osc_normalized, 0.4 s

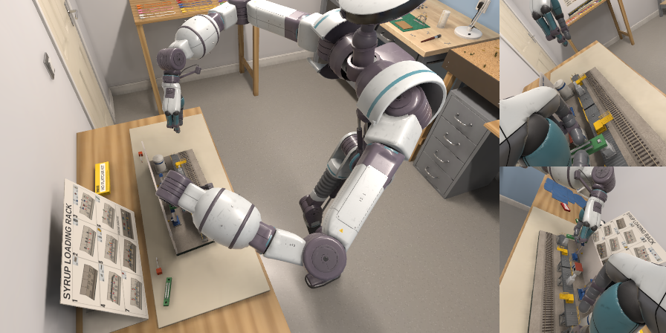R 641 -261 1083, 0 0 -100, 42 91 0, 10, tips 22 36 153, 23 80 155, 8 55 92. L 695 65 1003, 0 1 -100, -8 100 1, 2, tips 24 -42 134, 27 -73 135, 8 -55 79. Base. Camera 686 809 1958, -21 -64 -74, -95 31 -1

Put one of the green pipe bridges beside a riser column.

[0.000, 0.000, 0.000, 0.000, 0.000, 0.000, 0.83, 0.000, 0.000, 0.000, 0.000, 0.000, 0.000, 0.000, 0.000, 0.000, 0.000, -0.002, -0.013, 0.096, 0.060, 0.128, 1.00, 0.000, 0.000, 0.000, 0.000, 0.000, 0.000, 0.000, 0.000, 0.000, 0.000, 0.000, 0.000]
